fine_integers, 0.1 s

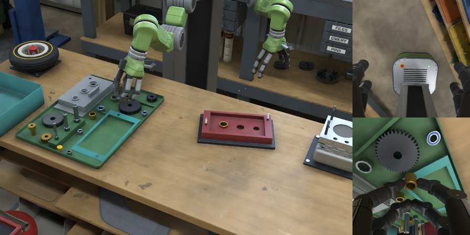R 332 -601 86, -1 -38 -93, 100 -3 0, 15, tips 18 -16 146, 18 15 146, -18 6 145, -18 -6 145. L 386 46 31, 0 0 -100, 0 -100 0, 126, tips 18 74 147, 18 -74 147, -18 -74 147, -18 74 147. Base. Camera 1546 -1172 984, -67 44 -60, 54 84 2
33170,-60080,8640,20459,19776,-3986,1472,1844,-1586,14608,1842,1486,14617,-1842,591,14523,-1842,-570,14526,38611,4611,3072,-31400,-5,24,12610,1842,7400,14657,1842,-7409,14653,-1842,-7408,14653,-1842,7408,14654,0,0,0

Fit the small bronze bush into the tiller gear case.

36769,-56132,8633,20837,19455,-4063,7,1844,-796,14324,1842,358,14162,-1842,-311,14057,-1842,332,14059,38591,4624,3083,-31418,-5,8,12610,1842,7400,14657,1842,-7409,14653,-1842,-7408,14653,-1842,7408,14654,0,1,2
